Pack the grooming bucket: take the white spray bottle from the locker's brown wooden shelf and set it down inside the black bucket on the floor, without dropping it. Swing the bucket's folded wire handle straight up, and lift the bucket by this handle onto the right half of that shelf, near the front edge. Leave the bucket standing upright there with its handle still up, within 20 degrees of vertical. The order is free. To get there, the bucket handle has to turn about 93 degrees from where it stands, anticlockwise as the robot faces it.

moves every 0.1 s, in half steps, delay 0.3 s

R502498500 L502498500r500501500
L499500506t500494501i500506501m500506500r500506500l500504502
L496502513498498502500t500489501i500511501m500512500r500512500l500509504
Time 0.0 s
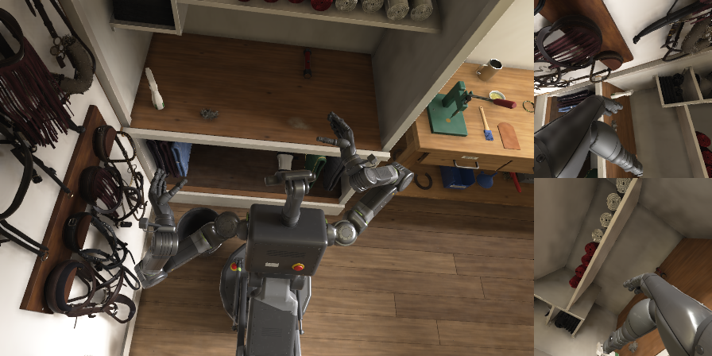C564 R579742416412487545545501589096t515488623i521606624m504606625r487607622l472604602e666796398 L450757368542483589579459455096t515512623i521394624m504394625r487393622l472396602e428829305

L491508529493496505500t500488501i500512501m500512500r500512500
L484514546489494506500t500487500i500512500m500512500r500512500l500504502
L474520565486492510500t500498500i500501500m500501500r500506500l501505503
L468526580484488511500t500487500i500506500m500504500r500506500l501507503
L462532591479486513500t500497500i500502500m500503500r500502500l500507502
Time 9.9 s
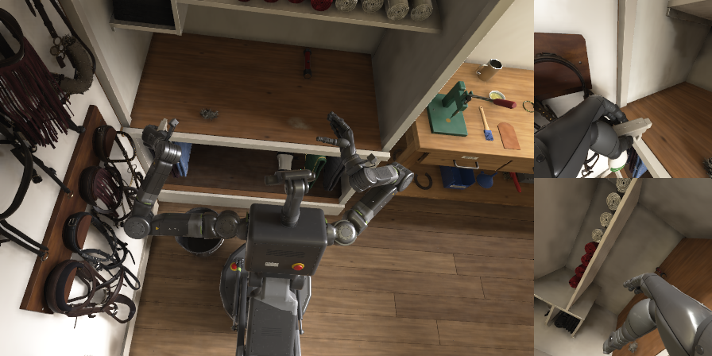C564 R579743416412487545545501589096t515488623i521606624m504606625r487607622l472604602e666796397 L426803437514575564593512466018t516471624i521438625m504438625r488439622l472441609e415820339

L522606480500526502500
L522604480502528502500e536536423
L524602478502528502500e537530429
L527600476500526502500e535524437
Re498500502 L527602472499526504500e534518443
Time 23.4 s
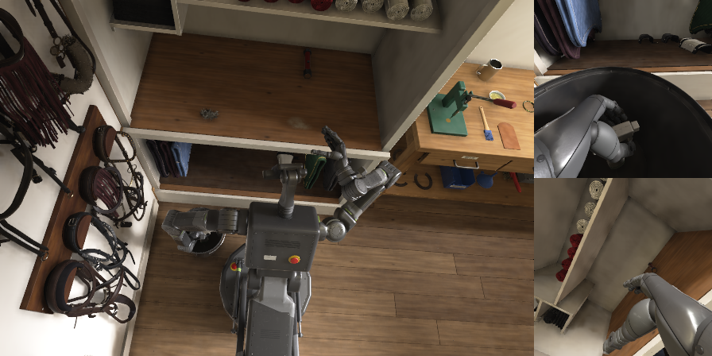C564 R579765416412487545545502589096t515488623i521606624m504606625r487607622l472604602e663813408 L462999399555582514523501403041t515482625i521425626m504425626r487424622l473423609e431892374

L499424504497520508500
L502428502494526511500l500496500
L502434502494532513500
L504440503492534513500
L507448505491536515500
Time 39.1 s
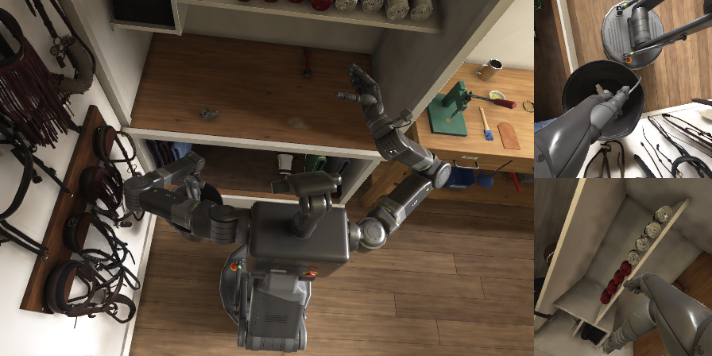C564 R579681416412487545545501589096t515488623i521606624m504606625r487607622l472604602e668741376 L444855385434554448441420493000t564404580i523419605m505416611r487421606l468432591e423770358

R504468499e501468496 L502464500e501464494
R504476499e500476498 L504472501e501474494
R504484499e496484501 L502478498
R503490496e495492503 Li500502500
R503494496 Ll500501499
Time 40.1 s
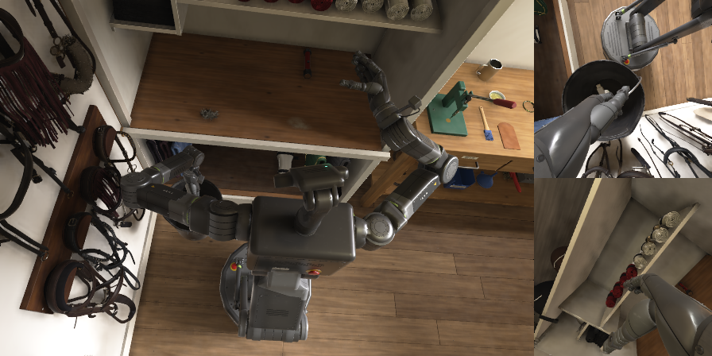C564 R579672416412487545545501589096t515488623i521606624m504606625r487607622l472604602e667732376 L444846385434553448441420494000t564404580i523420605m505416611r487421606l468431591e424762357

hold
Li500501499
hold
hold
Li500501500
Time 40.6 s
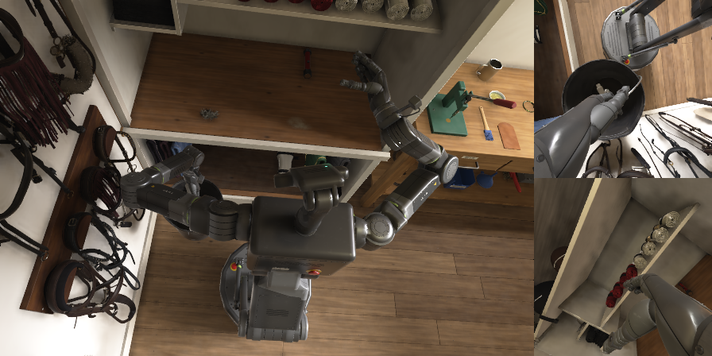C564 R579672416412487545545501589096t515488623i521606624m504606625r487607622l472604602e667732376 L444846385434553448441420494000t564404580i524420604m505416611r487421606l468431591e424762357

hold
L504492499
L506488499502498498500i500501500
L510484502502496498500
L514478502502492498500
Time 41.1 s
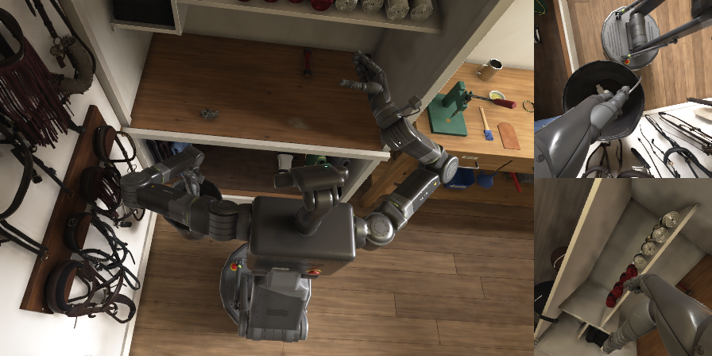C564 R579672416412487545545501589096t515488623i521606624m504606625r487607622l472604602e667732376 L444846385434553448441420494000t564404580i523419604m505416611r487421606l468431591e424762357

L520470502502488498500
L526460503502484500500i500502500
L532454504500482500500
L535446506500478500500
L541438507500474500500
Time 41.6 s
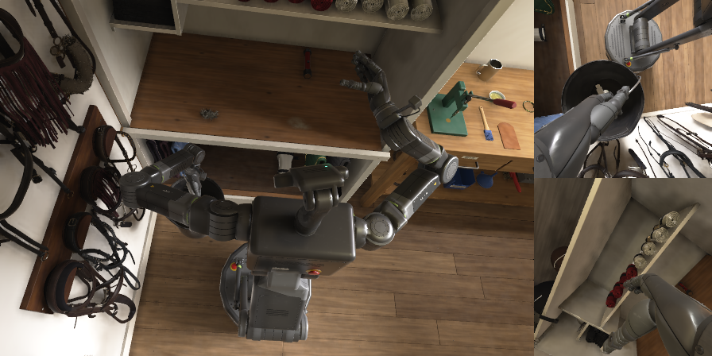C564 R579672416412487545545501589096t515488623i521606624m504606625r487607622l472604602e667732376 L447841386438553442442419489000t564404580i523419605m505416611r487421606l468431591e423760358

L548428506500468502500
L552420507500464502500
L557412508500462502500
L559410508500462502500
L561408509500460502500
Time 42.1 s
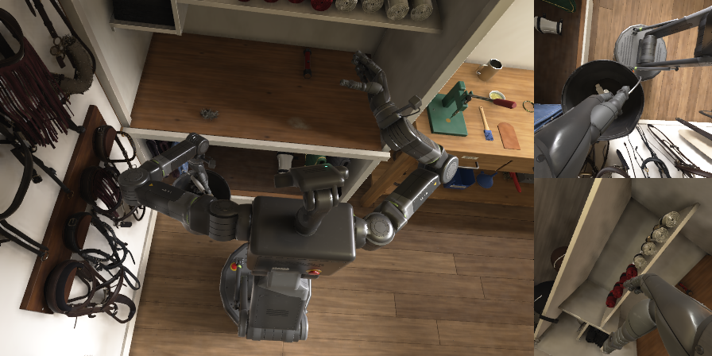C564 R579672416412487545545501589096t515488623i521606624m504606625r487607622l472604602e667732376 L458825387453551428448418476000t564404580i523420605m505416611r487421606l468431591e423758359

L559406508500458502500
L559406508498458502500
L559408508498460500500
L559406510498460502500
L557404510498460502500
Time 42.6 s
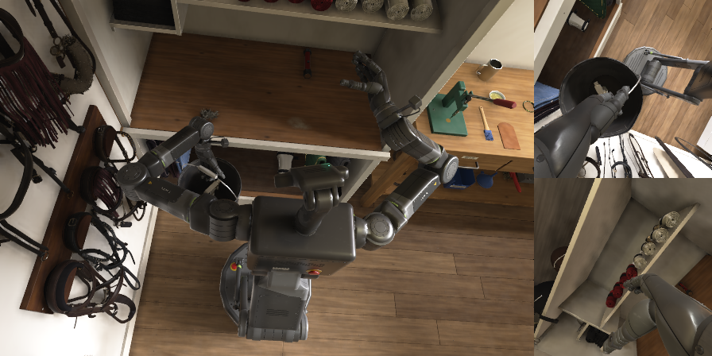C564 R579672416412487545545501589096t515488623i521606624m504606625r487607622l472604602e667732376 L474803389481548415461416462000t564404580i523420605m505416611r487421606l468431591e424754362

L557404510496458501500
L557404512496458501500
L557402512496460501500
L556400514496460499500
L556398516496458499500
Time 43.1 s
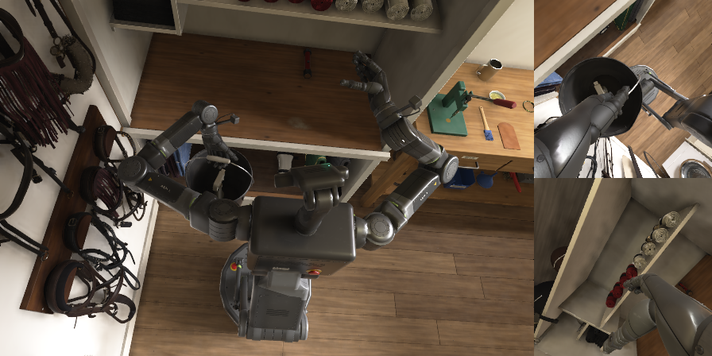C564 R579672416412487545545501589096t515488623i521606624m504606625r487607622l472604602e667732376 L490779392512544411477414454000t564404580i523420605m505416611r487421606l468431591e426750367

L556400518494460499500e517466529
L555400520492460499500e517462529
L555402522492460499500
L554406526492460499500
L556406530492460497500
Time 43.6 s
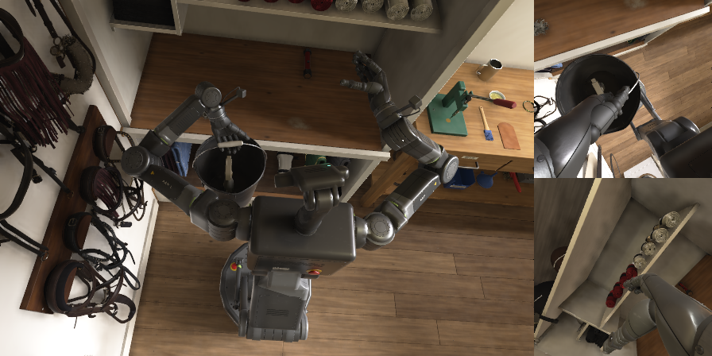C564 R579672416412487545545501589096t515488623i521606624m504606625r487607622l472604602e667732376 L505754397543538418492411454000t564404580i523420605m505416611r487421606l468431591e430742374

L557414536492460497500
L557418543493460495500
L558426549493462493500
L558434553493462493500
L559444559491462492500l501502500
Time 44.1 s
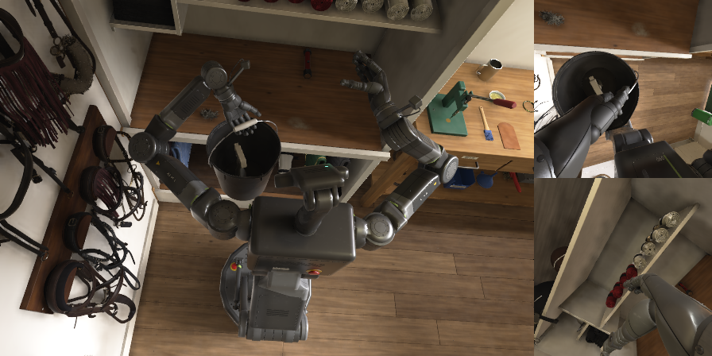C564 R579672416412487545545501589096t515488623i521606624m504606625r487607622l472604602e667732376 L520732407571530436504408461000t564404580i523419605m505416611r487421606l468431591e437734383

L560452565491462492500
L560460572494462491500
L562468576496460489500
L561476580496460489500
L563482582494462489500e543484524
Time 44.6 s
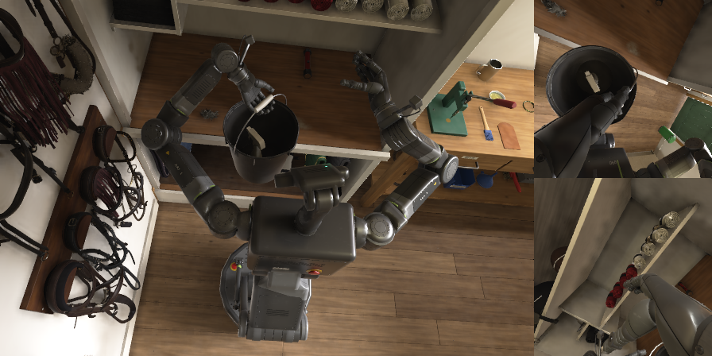C564 R579672416412487545545501589096t515488623i521606624m504606625r487607622l472604602e667732376 L536718426590519461507405471000t564404580i523419605m505416611r487421606l469432591e447728391

L564488586496462487500i500503500
L564490588498462487500l500501499
L564496588498460487500
L562496588498462487500l499501500
L562500588500462486500
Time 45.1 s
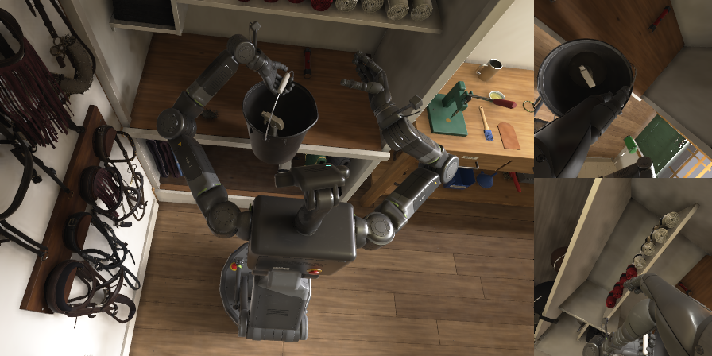C564 R580672416412487545545501589096t515488623i521606624m504606625r487607622l472604602e667731376 L554714452600505496504403478000t564404580i523419605m505416611r487421606l469432591e458725398

L562502586500462486500i500503499
L557506579500464488500i500503499e560490517
L552506572502466490500i500503499
L546508563501470492500
L539510554501474492500
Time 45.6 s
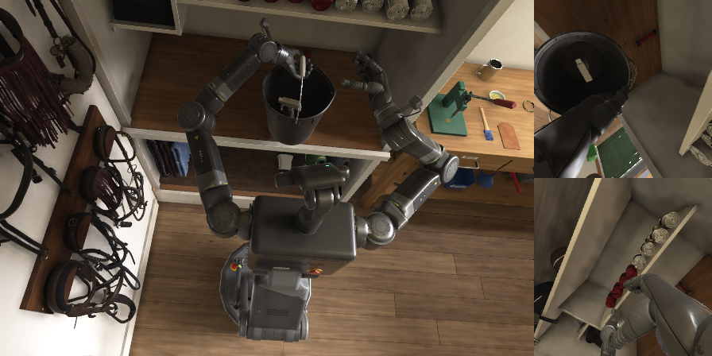C564 R580672416412487545545501589096t515488623i521606624m504606625r487607622l472604602e667731376 L569715474597493525499402479000t564404580i523420605m505416611r487421606l468431591e473725404

L532514546501478494500l501501500
L528516539501482494500i500502500
L519516530501486496500i500502501
L513518521500488498500l501501499
L506516511
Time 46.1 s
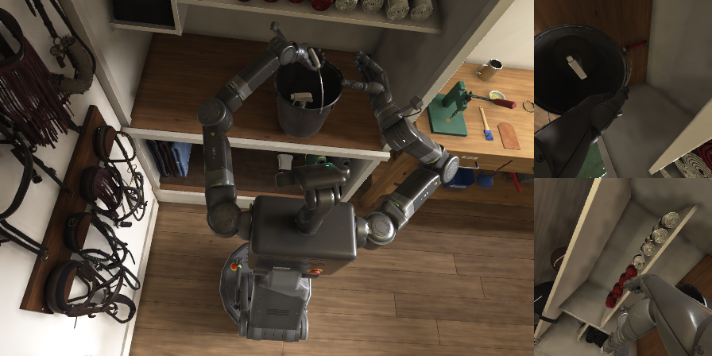C564 R580672416412487545545501589096t515488623i521606624m504606625r487607622l472604602e667731376 L579720491588485546496403477000t564404580i523420604m505416611r487421606l468431591e486725407

L504516503500496500500
L498512498i500501500
L497512495
L496508497l500502500
L497508495l500501501
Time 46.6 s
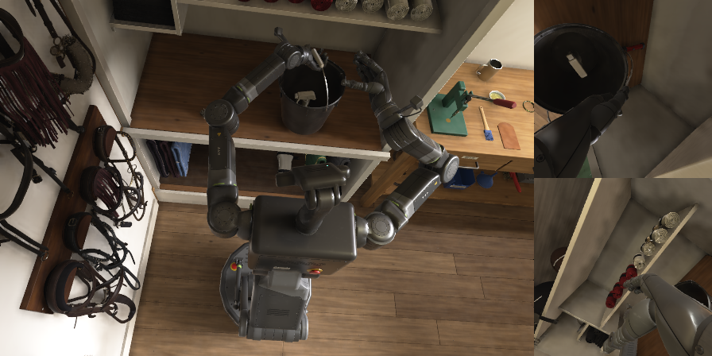C564 R580672416412487545545501589096t515488623i521606624m504606625r487607622l472604602e667731376 L581725494585484550496403476000t564404580i523420605m505416611r487421606l469431590e489728407

L499508496
L498506498i500499500
Ll499499500
hold
L496500497i500499500
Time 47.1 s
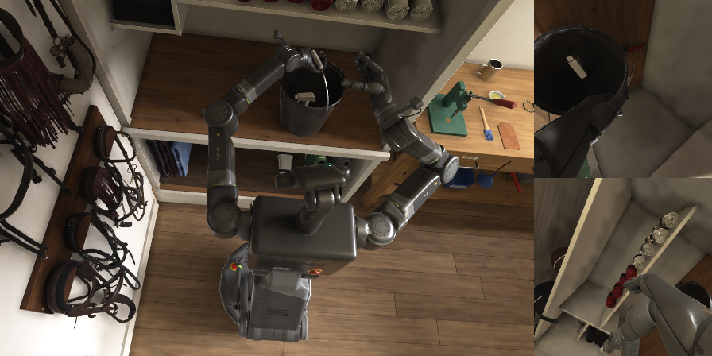C564 R580672416412487545545501589096t515488623i521606624m504606625r487607622l472604602e667731376 L581726494585484550496403476000t564404580i523421605m505416611r487421606l469432591e489729407

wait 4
L495496495
hold
hold
L496498497
hold
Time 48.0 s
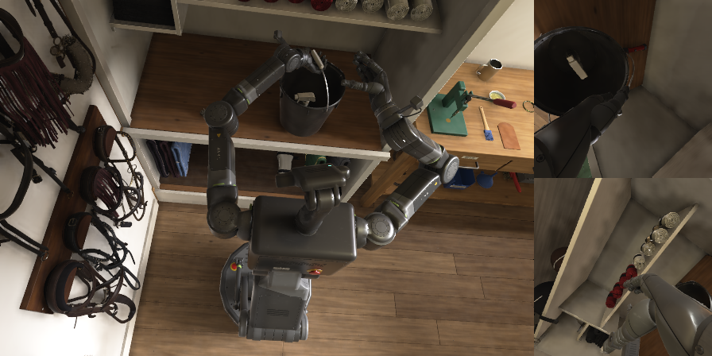C564 R580672416412487545545501589096t515488623i521606624m504606625r487607622l472604602e667732376 L581727494585484550496403476000t564404580i523420605m505416611r487421606l468431591e489729407

hold
L504496501
L512496502
L518496503
L517498505
L509504504
L500512500
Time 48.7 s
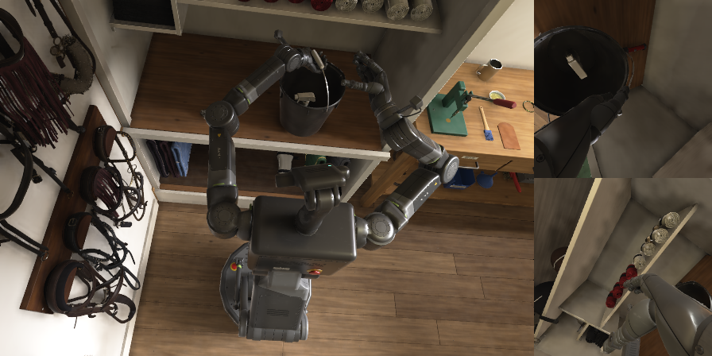C564 R580672416412487545545501589096t515488623i521606624m504606625r487607622l472604602e667732376 L582727494585484550496403476000t564404580i523420605m505416611r487421606l468431591e492729407

L492524497e490510500
L489532494e484510501
L475532490
L460526483
L443514476
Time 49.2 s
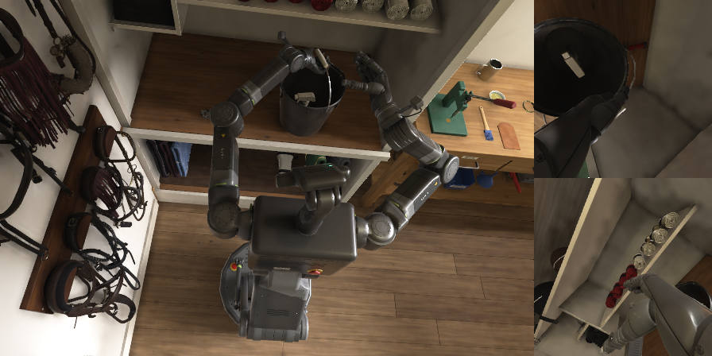C564 R580672416412487545545501589096t515488623i521606624m504606625r487607622l472604602e667731376 L584731495585484550496403476000t564404580i523420605m505416611r487421606l468431591e492731408

L429502467
L421494453
L420488445
L434486448e420494472
L453486457e445510480
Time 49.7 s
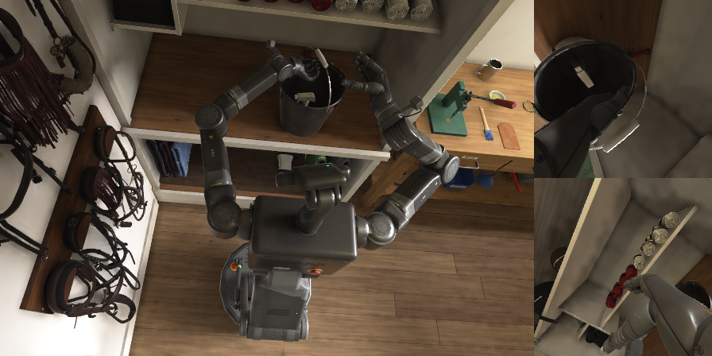C564 R580672416412487545545501589096t515488623i521606624m504606625r487607622l472604602e667731376 L572735490585484550496403476000t564404580i523420605m505416611r487421606l468431591e474733405

L462488461e466558486
L463490467e481580491
L466492474e486564489
L477494482e491536492
L490496488e498518498
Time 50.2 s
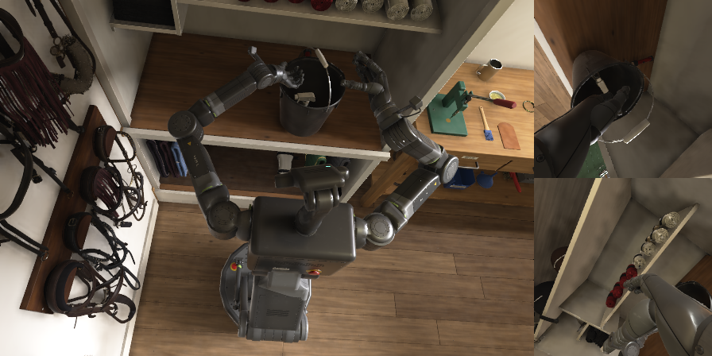C564 R580672416412487545545501589096t515488623i521606624m504606625r487607622l472604602e667732376 L558733477585485550496403476000t564404580i523420605m505416611r487421606l468431591e460742400

Le500504500
hold
L500496498
hold
hold
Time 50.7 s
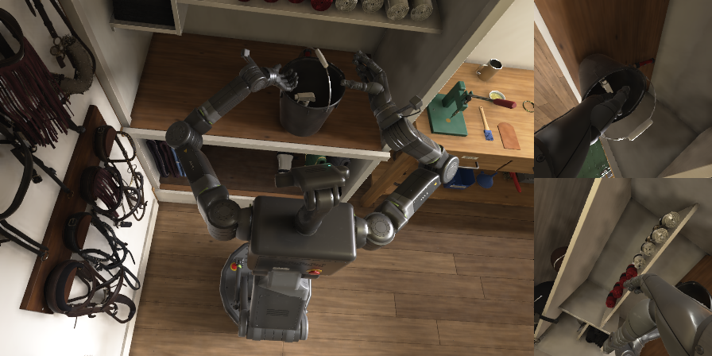C564 R580672416412487545545501589096t515488623i521606624m504606625r487607622l472604602e667732376 L554732474585484550496403476000t564404580i523420605m505416611r487421606l468431591e459746399

hold
L500498498
hold
hold
hold
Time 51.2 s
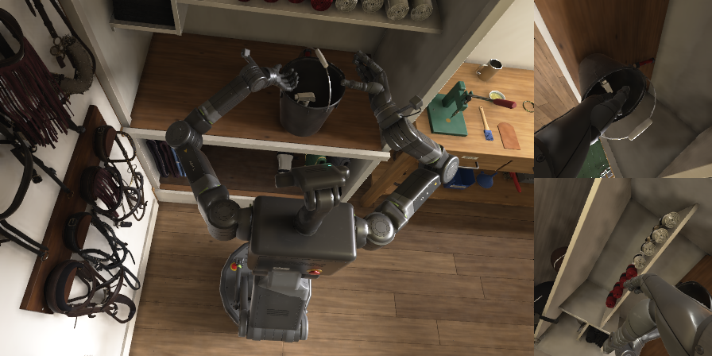C564 R580672416412487545545501589096t515488623i521606624m504606625r487607622l472604602e667732376 L554732475585484550496403476000t564404580i523420605m505416611r487421606l468431591e459746399

hold
hold
hold
hold
hold
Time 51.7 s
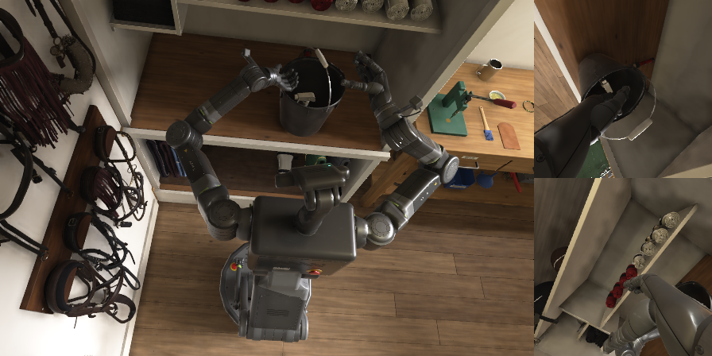C564 R580672416412487545545501589096t515488623i521606624m504606625r487607622l472604602e667732376 L554732475585484550496403476000t564404580i523420605m505416611r487421606l468431591e459746399

done
